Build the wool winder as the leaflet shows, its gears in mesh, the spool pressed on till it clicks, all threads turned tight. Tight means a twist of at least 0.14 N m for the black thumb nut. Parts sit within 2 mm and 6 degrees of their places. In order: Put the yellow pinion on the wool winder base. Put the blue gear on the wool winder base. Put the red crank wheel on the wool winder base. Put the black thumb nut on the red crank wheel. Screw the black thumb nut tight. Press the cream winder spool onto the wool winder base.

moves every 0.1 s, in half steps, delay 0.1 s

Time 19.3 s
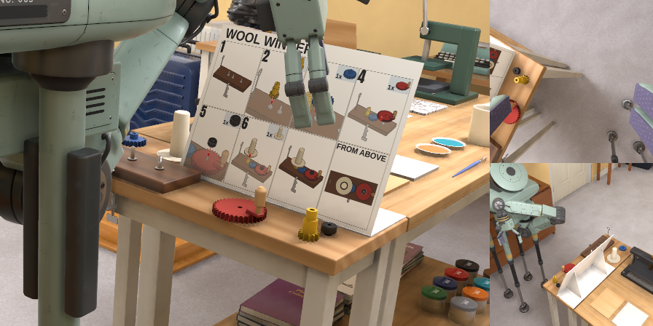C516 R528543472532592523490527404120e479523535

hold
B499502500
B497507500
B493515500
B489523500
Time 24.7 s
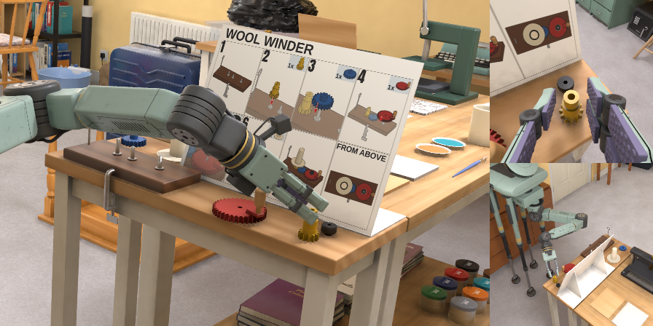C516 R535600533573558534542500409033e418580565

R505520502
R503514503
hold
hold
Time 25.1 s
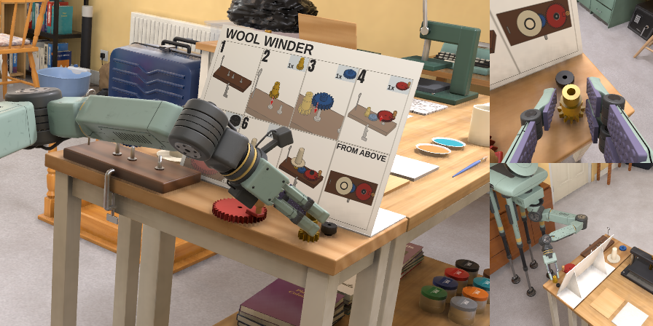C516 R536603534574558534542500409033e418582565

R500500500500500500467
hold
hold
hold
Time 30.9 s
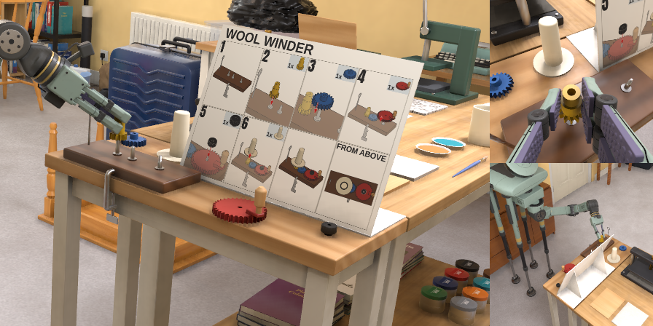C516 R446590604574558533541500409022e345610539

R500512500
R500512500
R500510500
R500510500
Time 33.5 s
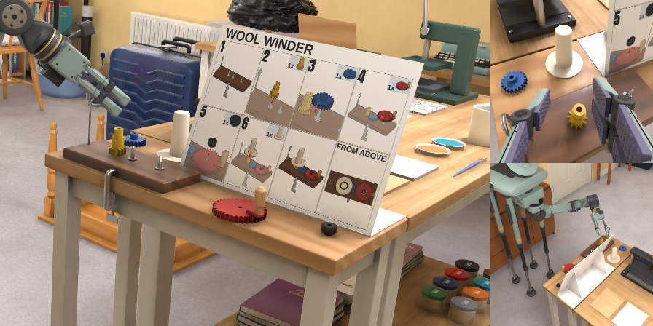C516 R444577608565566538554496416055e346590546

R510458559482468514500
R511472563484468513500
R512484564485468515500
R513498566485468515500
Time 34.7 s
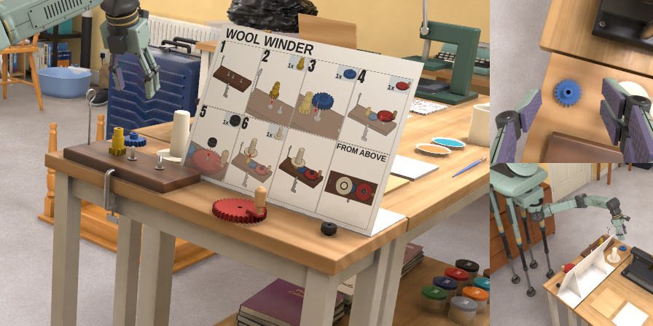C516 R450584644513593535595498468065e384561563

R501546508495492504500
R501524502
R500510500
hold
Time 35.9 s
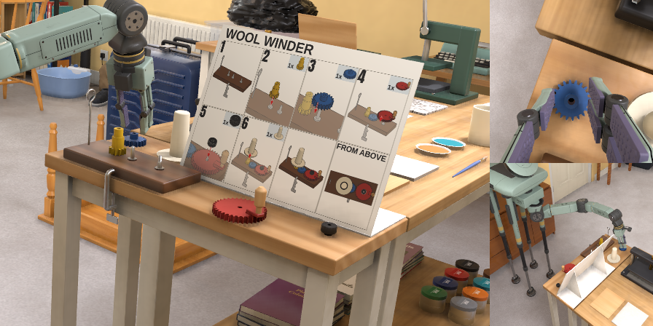C516 R450602645509594533596500473029e383570564

R500512500
hold
hold
R500500500500500500472
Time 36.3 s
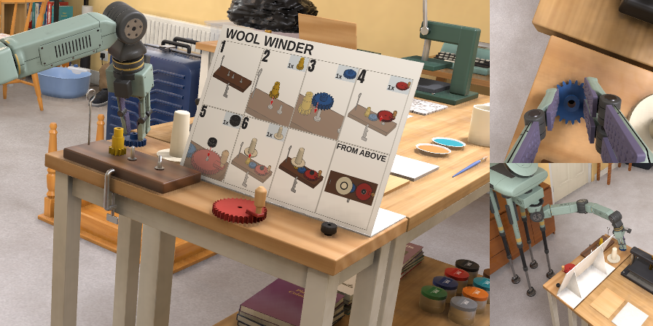C516 R450604645509594533596500473027e383571564

hold
hold
hold
hold
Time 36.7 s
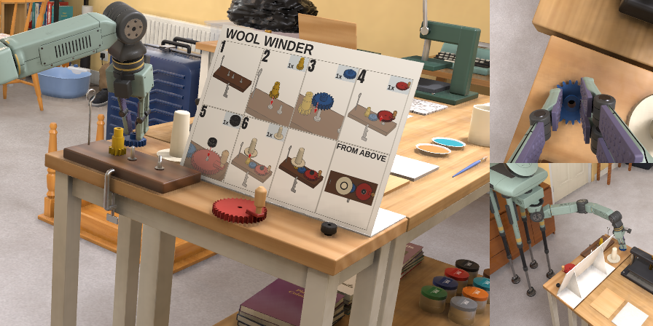C516 R450604645509594533596500473017e383571564

hold
hold
hold
R500476496500502500500
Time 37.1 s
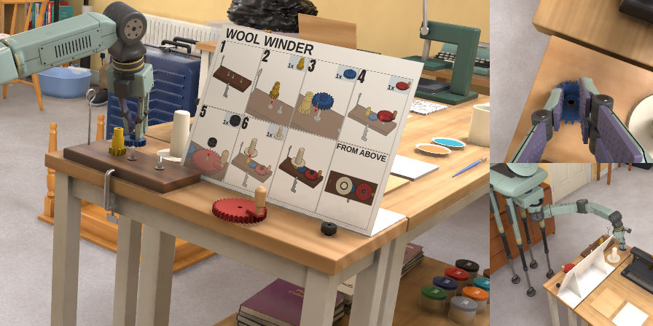C516 R450604645509594533596500473017e383571564

R502450488500504500500
R506428463500508500500
R508428438500510500500
R510434417500514500500
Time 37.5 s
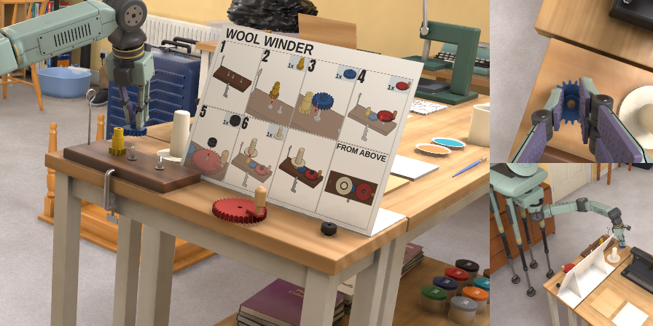C516 R451594640511594533595500470017e380566563

R512442406500516500500
R514452394498518501500
R514462394498518501500
R515472392498516501500e464472481
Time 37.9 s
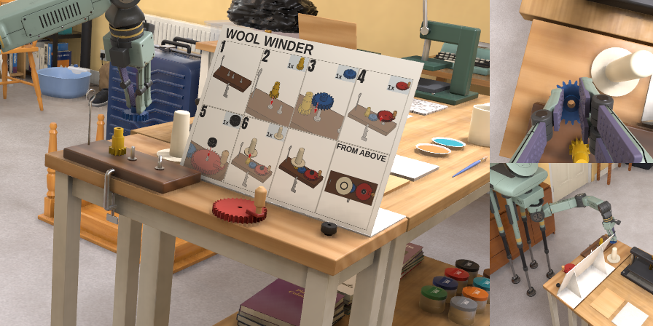C516 R454583621514594532591500459017e372562560

R515486392498516501500e464474481
R510514415496514502500
R507538445496510500500
R503546472
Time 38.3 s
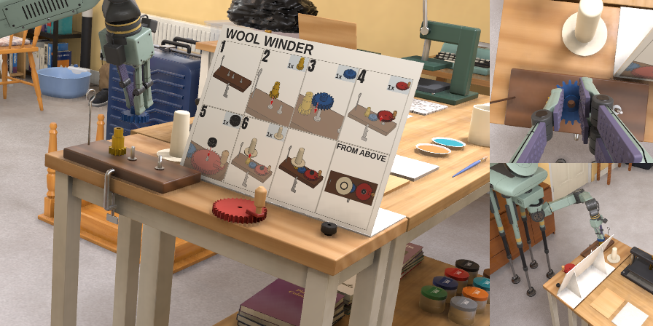C516 R456582602517594531587501450017e366560557

R502538488
R499520498
R500508500
hold
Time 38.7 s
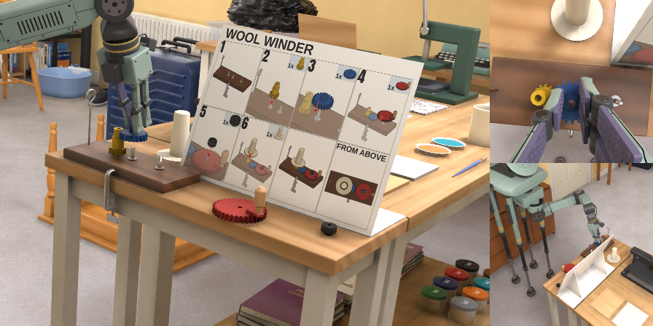C516 R456588599517594529586500449017e365563557

hold
R500502500
R501506502
R501510502
R500512500
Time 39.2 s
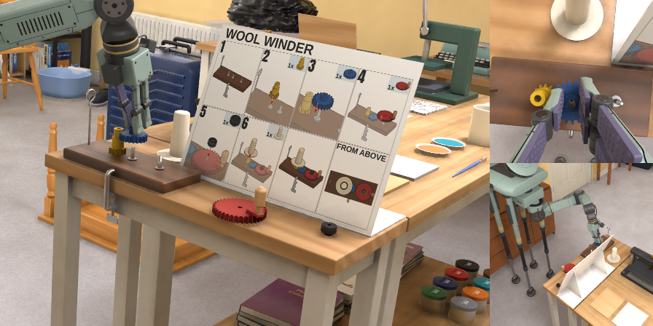C516 R456589599517594529586500449017e365564557

R500510500
R500510500
R500510500
R500510500
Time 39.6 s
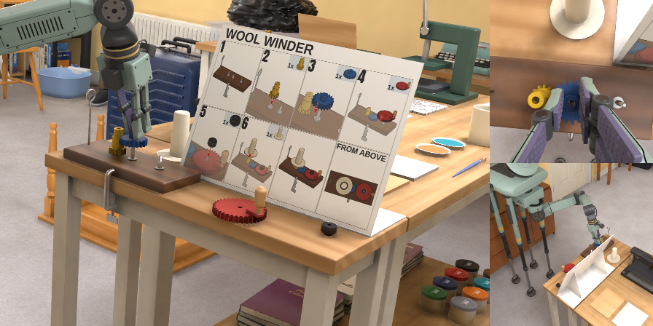C516 R457591599517594529586500449017e365565557

R500510500
R500510500
R500510500
R500510500
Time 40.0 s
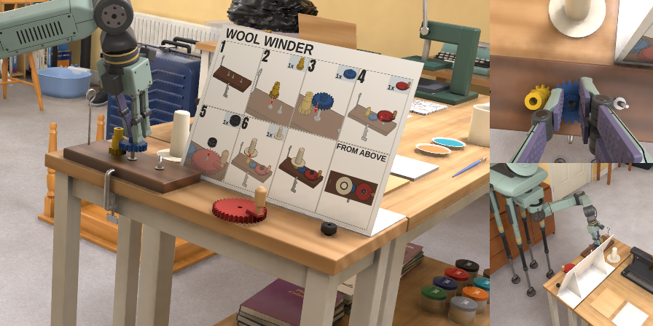C516 R457594599517594529586500449017e364566557

R500510500
R500510500
R500510500
R500510500
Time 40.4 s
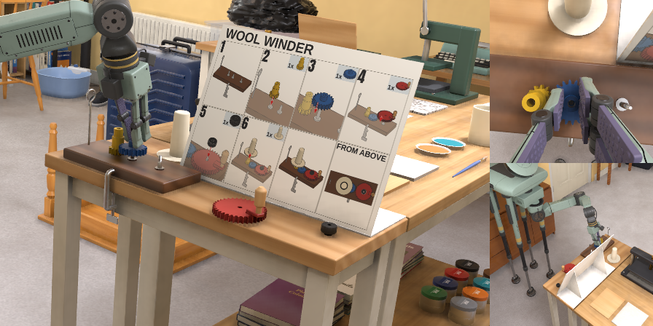C516 R457596599517594529586500449017e364567557

R500510500
R500510500
R500508500
R500504500
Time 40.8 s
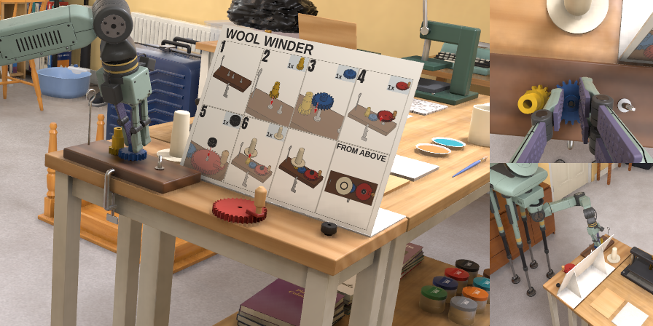C516 R457598599517594529586500449017e363568557

hold
hold
R500502500500500500510
R500502500500500500508
hold
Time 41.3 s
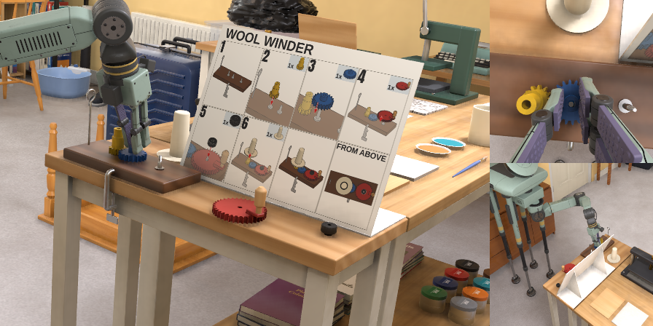C516 R457598599517594529586500449019e363568557

hold
hold
hold
R500476500
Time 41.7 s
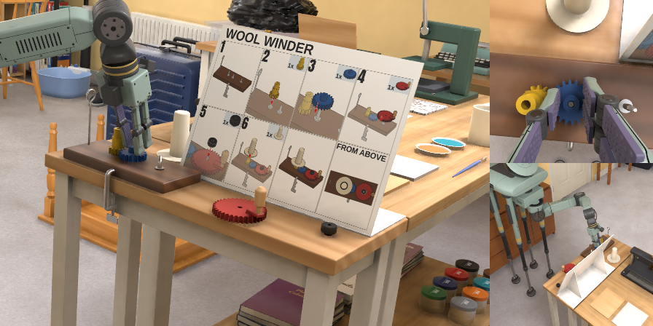C516 R457598599517594529586500449025e363568557

R503452497502502499500
R516432482505508496500
R533430464507514491540
R551442446510520487540
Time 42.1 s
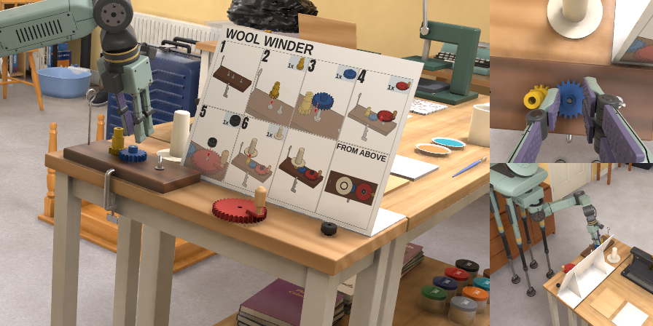C516 R459588597520593531584499446025e365563557

R565458429513524484540
R571474422514524483536e517508508
R573482421514526483500e515516511
R575488420514528481500e523518512
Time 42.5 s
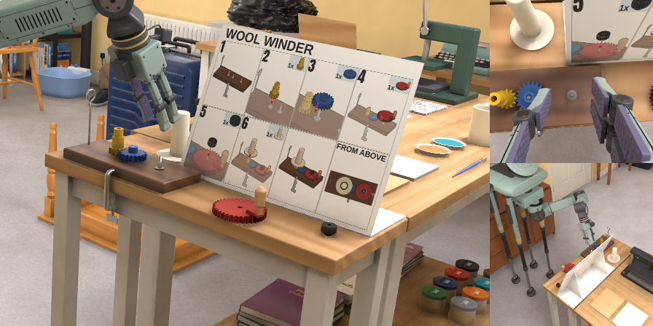C516 R471580583535587535575496434053e368563558

R574490419516528480500e523518512
R576494418516528480500
R575496420514528481500
R576502422514528481500
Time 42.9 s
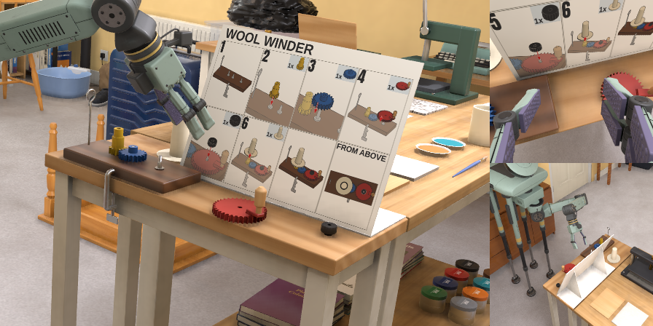C516 R487578567552578535560496420068e374566561

R575504420514528481500
R577510421514526481500
R573516427513524484500
R564526440509520485500
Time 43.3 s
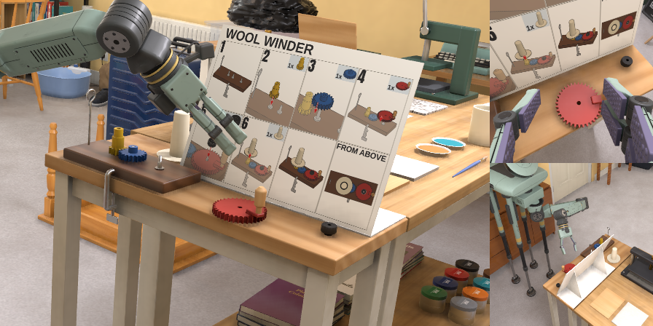C516 R502580551568567531543498410068e383569564

R550530459508516488500
R531530480505510491500
R517530493503506497500
R506520499
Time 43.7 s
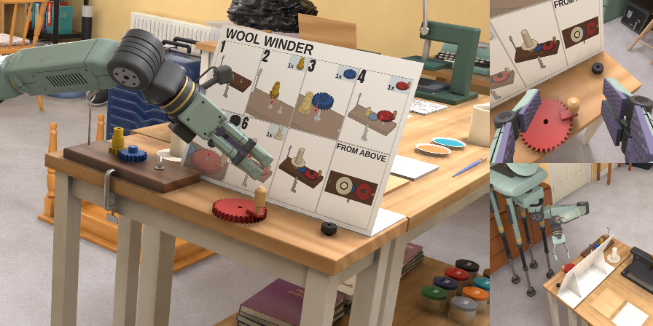C516 R511586543575560527534500406068e388574565

hold
hold
hold
R506518504500500500462
R512538503
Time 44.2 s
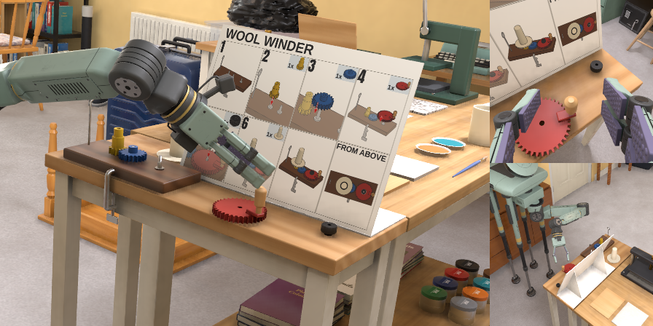C516 R512587543575560527534500406068e388576565

R515550505
R513548505
R510540504
R510532502
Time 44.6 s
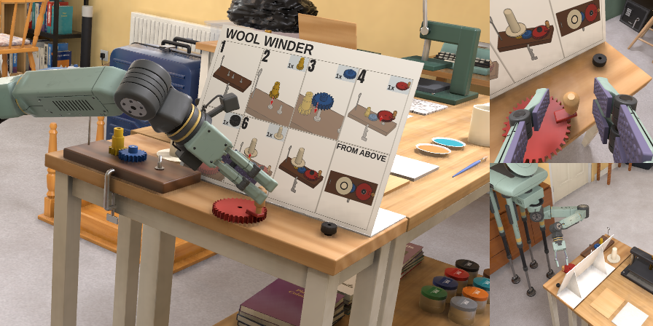C516 R515597544575560527534500406040e389581566

R507522501
R503514503
R501504502
hold
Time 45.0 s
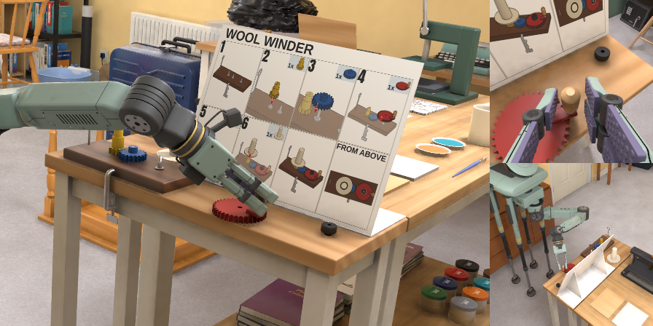C516 R516601545575560527534500406030e390583566

R500500500500500500470
hold
R500500500
hold
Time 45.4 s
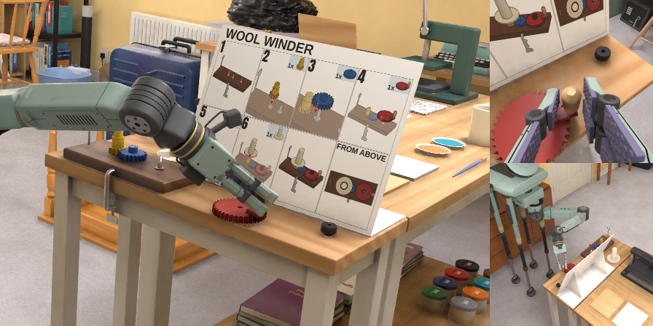C516 R516601545575560527534500406019e390583566

hold
hold
hold
hold
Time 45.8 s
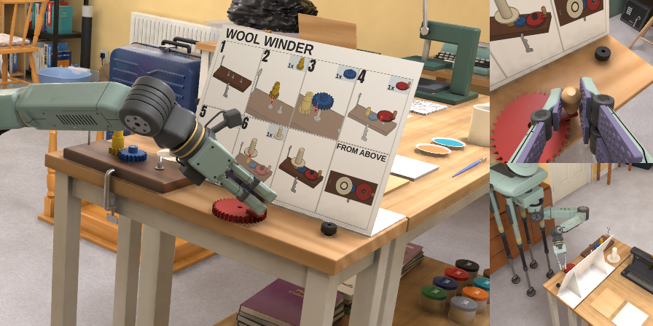C516 R516601545575560527534500406018e390583566

hold
hold
R497476503
R491450508500496500500
R471432528500492500500
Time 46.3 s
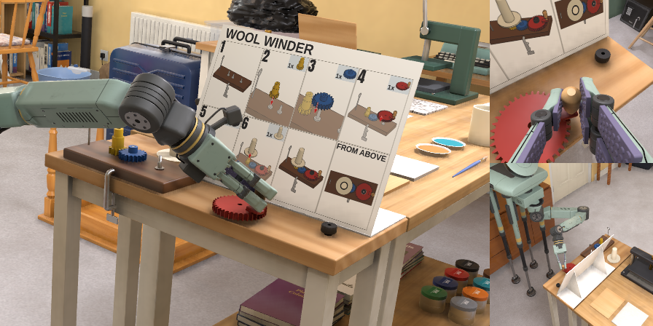C516 R515597546575560528535500406017e390581566

R449432550500488500500
R435442567500486500500
R429452574500484500500
R424460578500482500500
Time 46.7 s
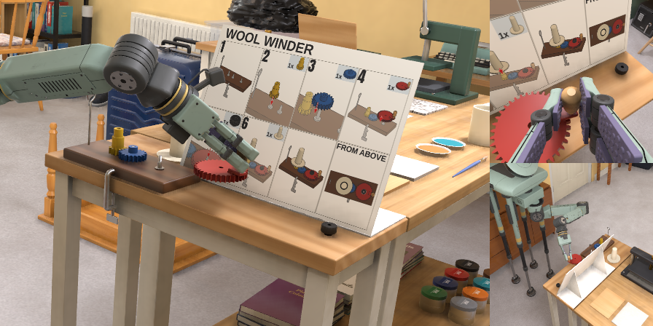C516 R503584558572560534543500410017e377576563

R423470579500482500500
R421480579502482499500
R423490579502482499500
R432506566501484502500
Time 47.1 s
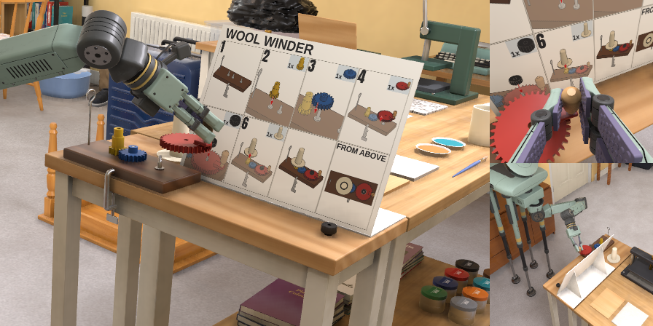C516 R487580574568560543554500416017e363578558

R449524550501488502500
R471534530
R489532511500496500500
R499520503
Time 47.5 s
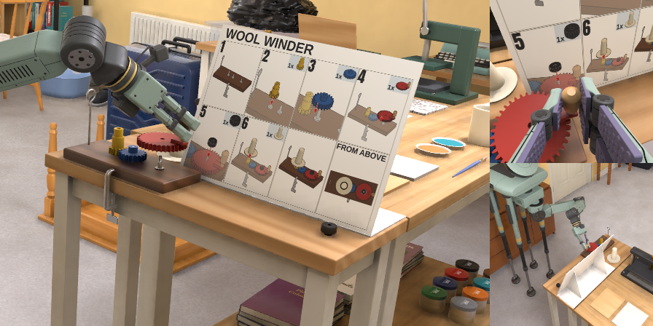C516 R480585581565560547559500419017e357583554

hold
R500500500
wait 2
R499504498
R499508498
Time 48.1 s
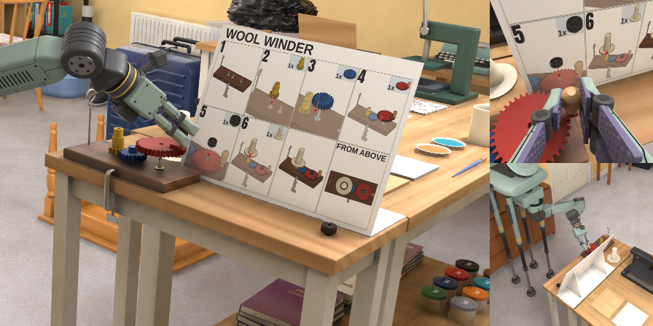C516 R480586581564560547559500419017e357583554

R500510500
R500510500
R500510500
R500510500
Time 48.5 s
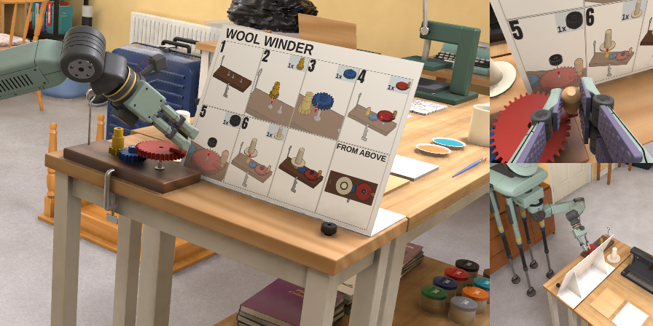C516 R480589581564560547559500419017e356585554

R500510500
R500510500
R500510500
R500510500
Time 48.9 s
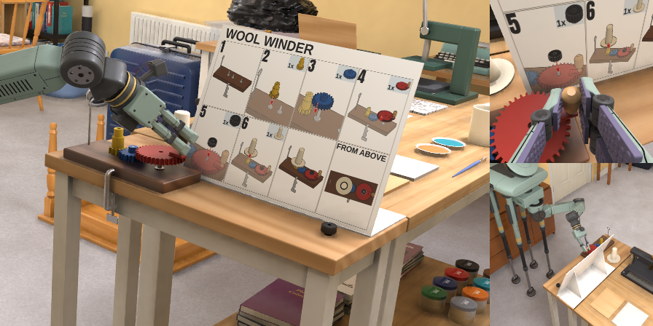C516 R480591581564560547559500419017e356586554

R500510500
R500510500
R498512501
R500512500
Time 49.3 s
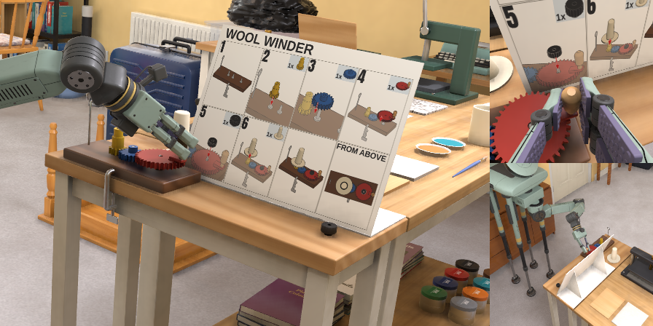C516 R480593581564560547559500419017e356588553

R500510500
R500508500
R500506500
hold
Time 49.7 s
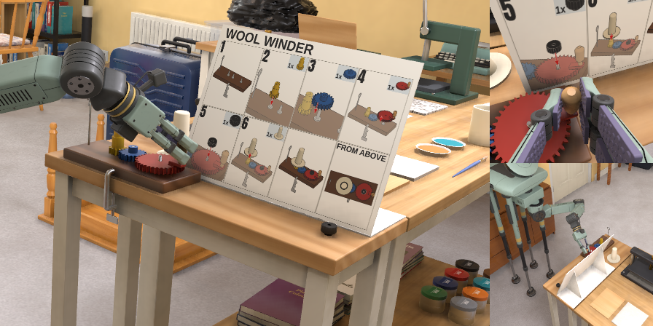C516 R480595581564560547559500419017e356589553

hold
R500500500500500500510
hold
hold
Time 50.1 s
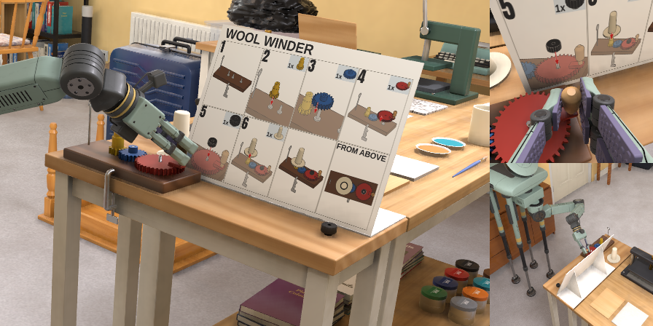C516 R480595581564560548559500419023e356589553

hold
hold
hold
R493476494
R491448489499502503538
